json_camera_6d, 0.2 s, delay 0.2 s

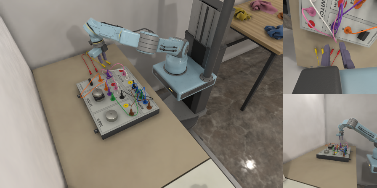R -219 -209 1210, 19 74 64, -54 63 -56, 23. Base. Camera 918, -2 -67 -74
{"arm": {"position": [-0.219, -0.209, 1.210], "rotation": [0.817, 0.242, -0.524, -0.544, 0.627, -0.558], "gripper": 0.023}, "base": [0.000, 0.000, 0.000]}

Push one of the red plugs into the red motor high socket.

{"arm": {"position": [-0.236, -0.229, 1.211], "rotation": [0.953, 0.131, -0.272, -0.281, 0.717, -0.638], "gripper": 0.024}, "base": [0.000, 0.000, 0.000]}
